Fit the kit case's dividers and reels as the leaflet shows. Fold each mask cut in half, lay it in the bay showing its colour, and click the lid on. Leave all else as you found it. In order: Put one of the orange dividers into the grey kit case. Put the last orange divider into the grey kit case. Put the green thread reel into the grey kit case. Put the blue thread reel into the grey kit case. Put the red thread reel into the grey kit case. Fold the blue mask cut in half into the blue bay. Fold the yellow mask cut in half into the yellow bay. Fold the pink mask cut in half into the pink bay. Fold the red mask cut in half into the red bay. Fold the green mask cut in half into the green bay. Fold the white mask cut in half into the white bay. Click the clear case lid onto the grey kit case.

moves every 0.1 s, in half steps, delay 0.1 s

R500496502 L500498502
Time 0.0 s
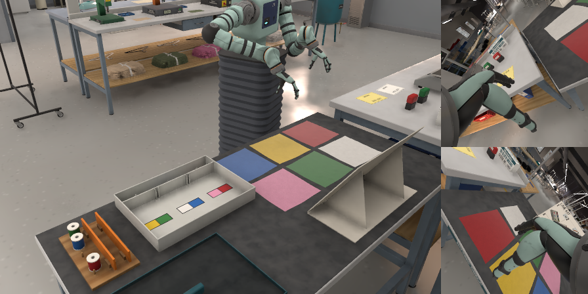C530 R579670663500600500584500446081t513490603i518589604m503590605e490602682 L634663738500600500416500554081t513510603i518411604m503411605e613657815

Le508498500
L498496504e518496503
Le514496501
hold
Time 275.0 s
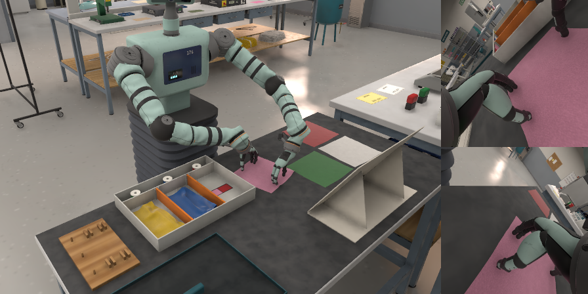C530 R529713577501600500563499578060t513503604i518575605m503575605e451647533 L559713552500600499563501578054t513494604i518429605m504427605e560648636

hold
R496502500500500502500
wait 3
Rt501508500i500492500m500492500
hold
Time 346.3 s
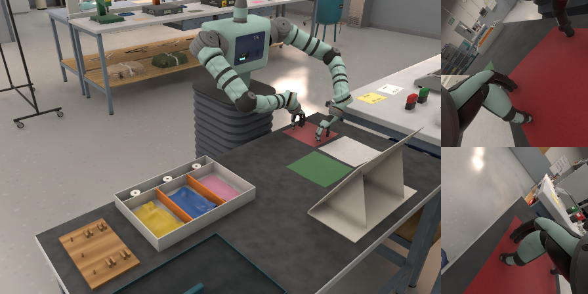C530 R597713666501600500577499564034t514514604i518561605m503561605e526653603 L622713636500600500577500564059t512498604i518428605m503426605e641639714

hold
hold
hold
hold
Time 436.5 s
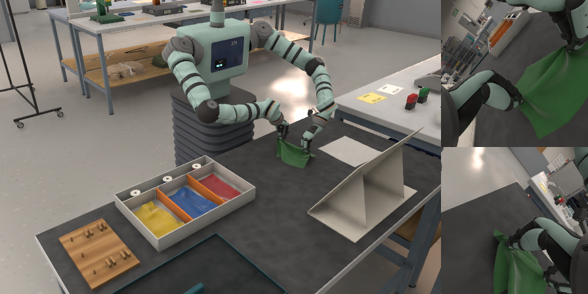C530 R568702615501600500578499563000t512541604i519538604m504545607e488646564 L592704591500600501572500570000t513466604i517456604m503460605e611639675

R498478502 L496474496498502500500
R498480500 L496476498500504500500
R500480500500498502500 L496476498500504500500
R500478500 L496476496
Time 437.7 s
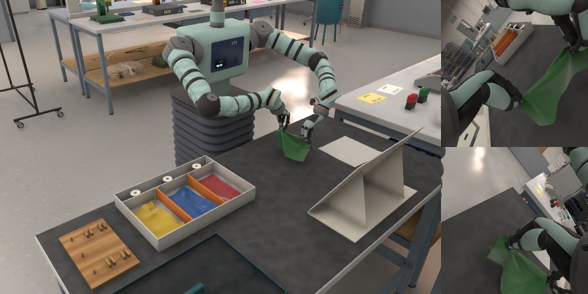C530 R567689613500600500577500564000t512541604i519538604m504545607e489638559 L590689588500600500576500565000t513466604i517456604m503460605e613632672

R494476494 L490474493
R492476494 L490474493
R492476494 L492474492
R494476494 L492476492500502500500
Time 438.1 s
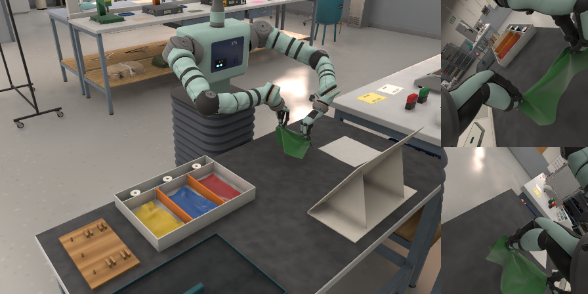C530 R566684612500600500577500563000t512541604i519538604m504545607e488634557 L589684586501600500576500564000t513466604i517456604m503460605e614629670

R494476494 L492476492
R492476494 L492474492
R492474494 L492474492e501482488
R494476494 L492476494500502500500
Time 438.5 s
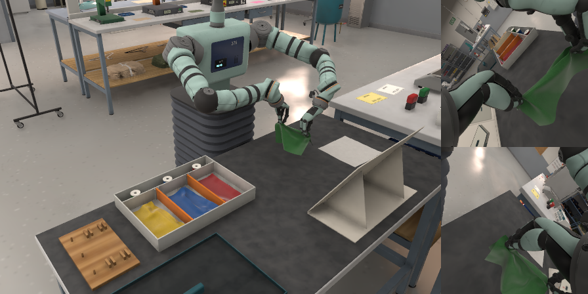C530 R565679610500600500577500564000t512541604i519538604m504545607e487631555 L587679584500600500577500564000t513466604i517456604m503460605e614627668

R496486498 L494484498
hold
hold
hold
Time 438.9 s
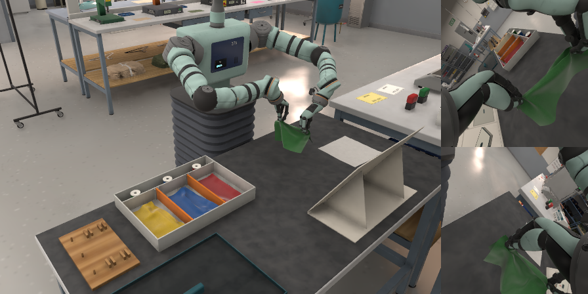C530 R564676610500600500577500564000t512541604i519538604m504545607e486629554 L587676583500600500578500563000t513466604i517456604m503460605e614624667

hold
hold
hold
hold
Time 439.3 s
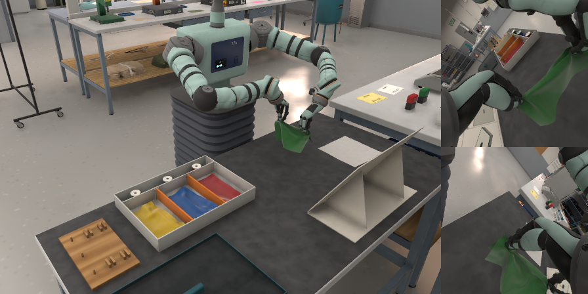C530 R565677610500600500577500564000t512541604i519538604m504545607e486629554 L587676583500600500578500563000t513466604i517456604m503460605e614624667

hold
R492490496 L492492496
R485484491 L485486491
R483484489 L483482489
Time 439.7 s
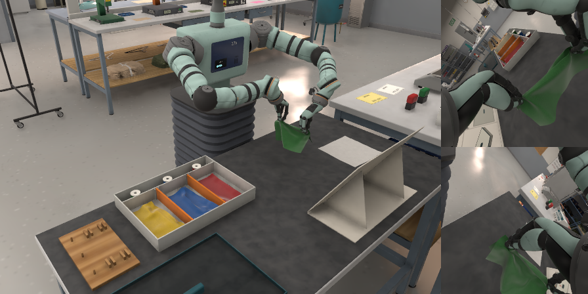C530 R564676609500600500577500564000t512541604i519538604m504545607e486629554 L586676582500600500578500563000t513466604i517456604m503460605e614624667

R483484489 L483482489
R483484489 L483484489
R483484489 L485484489498498502500
R483482491 L485484491
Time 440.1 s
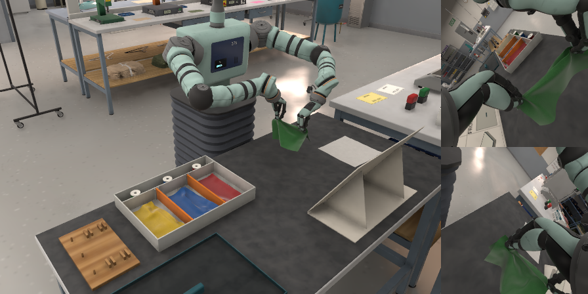C530 R561673606500600500577500564000t512541604i519538604m504545607e482626551 L583673579500600500578500563000t513466604i517456604m503460605e613623664

R486484493 L485484491500500500500
R492490494
hold
R498498502 L498496502
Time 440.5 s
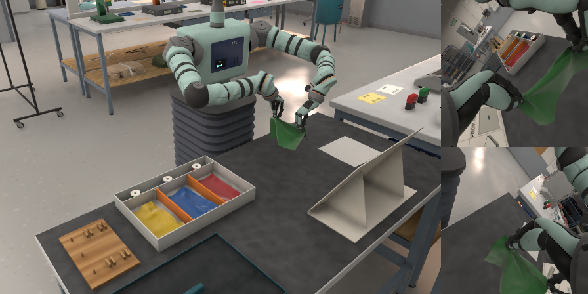C530 R558670604500600500577500564000t512541604i519538604m504545607e479624550 L580670577500600500577500564000t513466604i517456604m503460605e612621662

L498496502
hold
hold
hold
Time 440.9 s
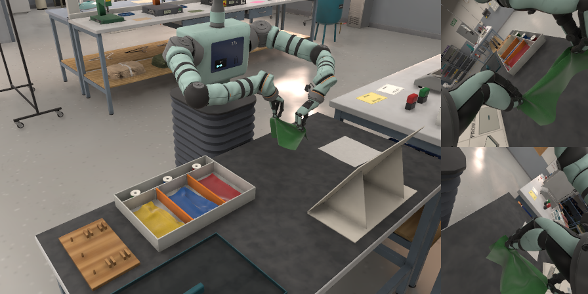C530 R558670604500600500577500564000t512541604i519538604m504545607e479624550 L580670577500600500577500564000t513466604i517456604m503460605e612621662

hold
hold
B500499500
B500495500
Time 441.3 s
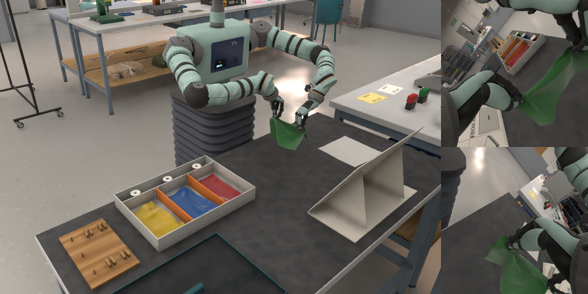C530 R558670604500600500577500564000t512541604i519538604m504545607e479624550 L580670577500600500577500564000t513466604i517456604m503460605e612621662

B500487500
B499479500
B499472500
B500464500
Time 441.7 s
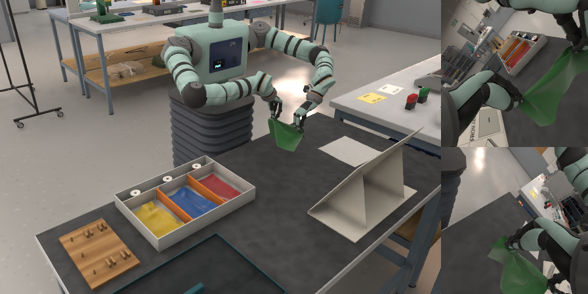C530 R555670602499600500577501564000t512541604i519538604m504545607e475624546 L577670574499600499577501564000t513466604i517456604m503460605e608621658

B499457500
B499452500
B499446500
B499441500
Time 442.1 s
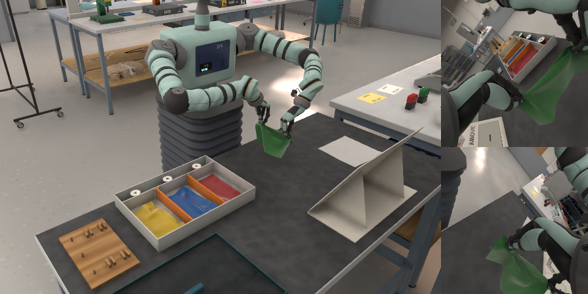C530 R540670589500600500577500564000t512541604i519538604m504545607e461624535 L562670562500600500577500564000t513466604i517456604m503460605e594621646

B499438500
B498435500
B498432499
B499431499
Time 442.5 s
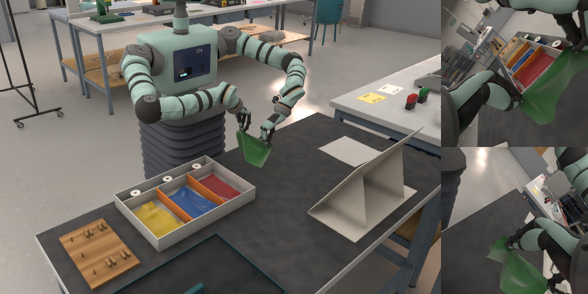C530 R519670572500600500577500564000t512541604i519538604m504545607e440624517 L541670545500600500577500564000t513466604i517456604m503460605e572621629

B499431500
B498432500
B498433500
B499436500
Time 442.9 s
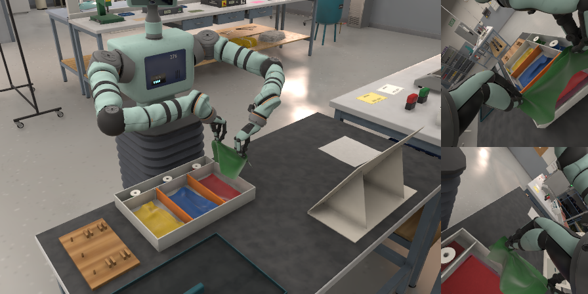C530 R494670552500600500577500563000t512541604i519538604m504545607e416624498 L517670525500600500577500564000t513466604i517456604m503460605e548621610

B499439500
B499444500
B499449500
B499455500
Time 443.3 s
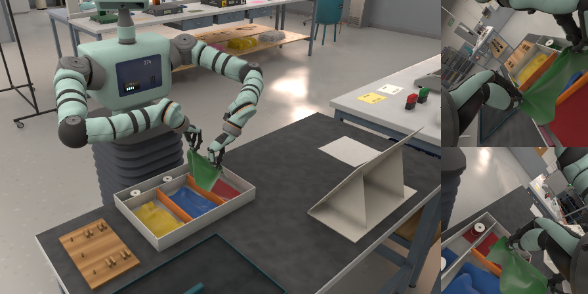C530 R473670535500600500577500563000t512541604i519538604m504545607e395624481 L495670507500600500577500564000t513466604i517456604m503460605e527621592

B499461500
B499468500
B500476500
B500483500
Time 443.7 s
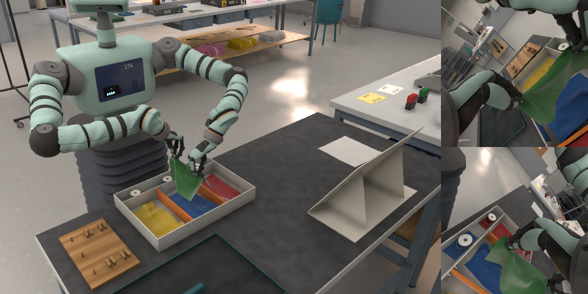C530 R459670523500600500577500563000t512541604i519538604m504545607e381624470 L481670496500600500577500564000t513466604i517456604m503460605e514621581

B500491500
hold
hold
hold
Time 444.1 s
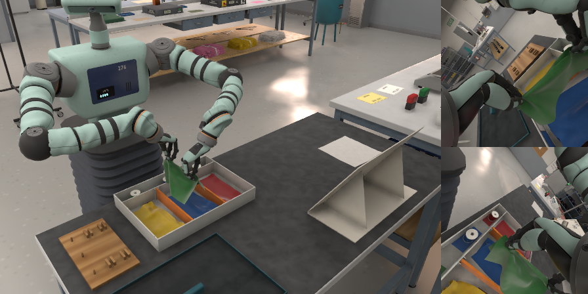C530 R455670520500600500577500563000t512541604i519538604m504545607e377624466 L478670493500600500577500563000t513466604i517456604m503460605e510621578

hold
hold
hold
hold
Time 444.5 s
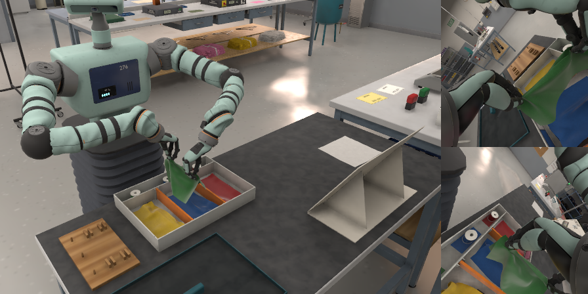C530 R456670521500600500577500563000t512541604i519538604m504545607e377624466 L478670494500600500577500563000t513466604i517456604m503460605e510621578

hold
hold
hold
hold
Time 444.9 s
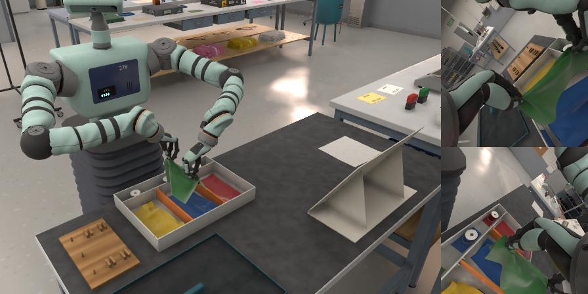C530 R456670521500600500577500563000t512541604i519538604m504545607e377624466 L478670494500600500577500563000t513466604i517456604m503460605e510621578

hold
hold
hold
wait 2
R496500500 L496498500
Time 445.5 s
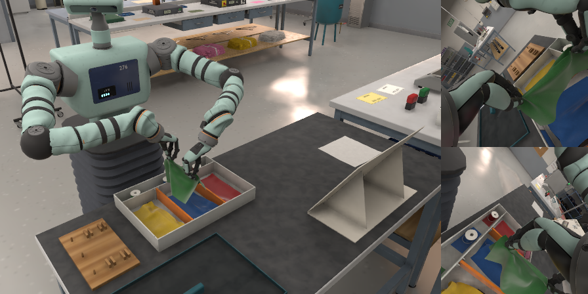C530 R456670521500600500577500563000t512541604i519538604m504545607e377624466 L478670494500600500577500564000t513466604i517456604m503460605e510621578

R494502498 L494502498
R494504496 L494504496
R494506496 L494506496
R492506496 L492506496
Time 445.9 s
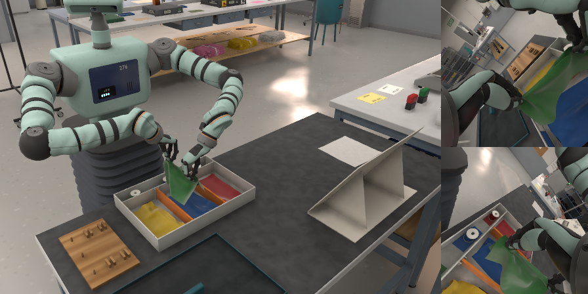C530 R455672520500600500577500563000t512541604i519538604m504545607e376625466 L477671493500600500577500564000t513466604i517456604m503460605e509622577

R492504496 L492504496
R494504496 L494504498
R494506496 L494506498
R494506496 L494506496
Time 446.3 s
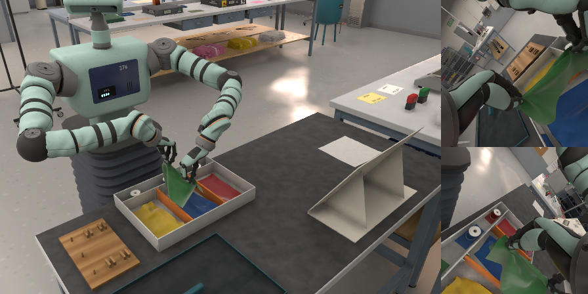C530 R454673519500600500577500563000t512541604i519538604m504545607e374626466 L476673492500600500577500563000t513466604i517456604m503460605e509623576

R494506496 L494504496
R494506496 L492504496
R494504496 L492506496
R492504496 L494506496
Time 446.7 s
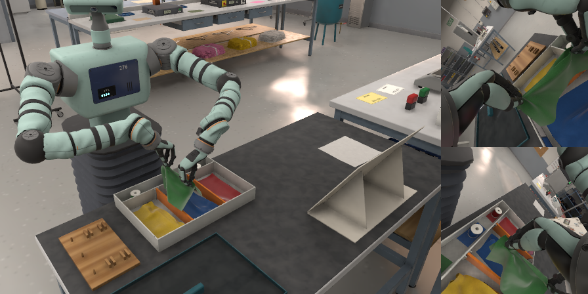C530 R453675518500600500577500563000t512541604i519538604m504545607e373627466 L475675490500600500577500563000t513466604i517456604m503460605e507624575

R492506496 L494504496
R494506496 L492504496
R494504494 L492504496
R494504494 L494504496
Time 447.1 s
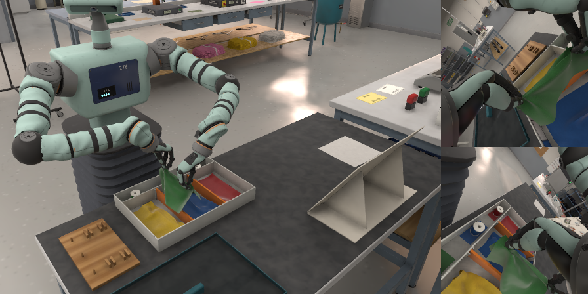C530 R451677516500600500577500564000t512541604i519538604m504545607e371628466 L474677489500600500577500563000t513466604i517456604m503460605e506625573

R492504496 L494504496
R492506498 L494504496
R494506496 L492504496
R494504496 L492504496
